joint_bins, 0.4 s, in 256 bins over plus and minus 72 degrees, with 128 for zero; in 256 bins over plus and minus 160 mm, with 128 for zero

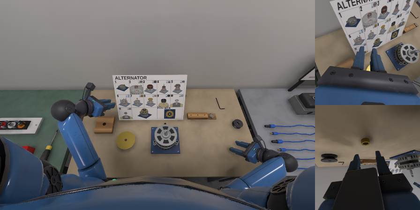R joints 60 -1 95 42 -103 81, 361 -411 55, 47 48 -74, -71 70 0, 44. L joints 28 -3 136 39 -102 139, 457 263 267, 61 -37 -70, -53 -85 -1, 20. Torso joints 787. Base. Camera 100 5 849, 53 4 -84, 8 -100 0

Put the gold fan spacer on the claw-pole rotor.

128 128 121 127 133 124 120 128 128 128 128 128 128 55 128 128 128 128
